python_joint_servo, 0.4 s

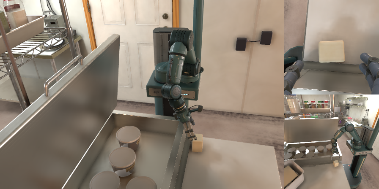R joints -67 76 28 118 35 46 -41, 400 181 1012, -3 42 -91, 100 8 0, 90, tips 0 -53 122, 10 52 123, -10 52 123. Torso joints 777. Camera 1320 241 1776, -81 -25 -52, -25 96 -7
arm.servo_j([-1.166, 1.322, 0.488, 2.058, 0.612, 0.803, -0.711])
arm.gripper.move(0.090)
arm.move_thumb(0.000, -0.053, 0.122)
arm.move_index(0.010, 0.052, 0.123)
arm.move_middle(-0.010, 0.052, 0.123)
torso.move(0.777)

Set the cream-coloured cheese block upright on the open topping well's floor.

arm.servo_j([-1.186, 1.313, 0.610, 2.048, 0.696, 0.705, -0.794])
arm.gripper.move(0.079)
arm.move_thumb(0.000, -0.047, 0.122)
arm.move_index(0.010, 0.047, 0.123)
arm.move_middle(-0.010, 0.047, 0.123)
